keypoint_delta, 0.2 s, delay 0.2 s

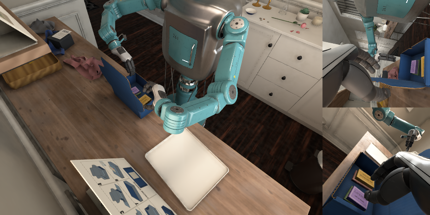R -149 646 727, 18 96 -23, 60 -29 -75, 27, tips 16 25 124, 21 67 126, 4 67 126. L -44 547 459, -60 72 36, -6 41 -91, 49, tips 15 -15 124, 21 -79 125, 4 -79 125. Base. Camera 1575, 2 80 60, 100 -3 0

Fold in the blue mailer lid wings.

R489528547520492476506492493t500504500i500493500m500494500 L500500501500502495500498503t500501500i500500500m500500500
